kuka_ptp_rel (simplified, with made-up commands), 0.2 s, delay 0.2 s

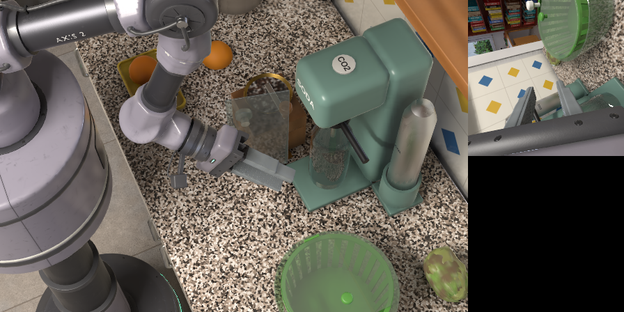R joints 21 67 136 48 -103 -50, 435 -234 250, 69 -57 -45, -34 29 -89, 38. Torso joints 481. Camera 145 -816 1479, 16 47 -87, 91 -41 -5

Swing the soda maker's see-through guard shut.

PTP_REL {A1 -12.94, A2 -2.30, A3 0.53, A4 12.77, A5 11.88, A6 0.26}
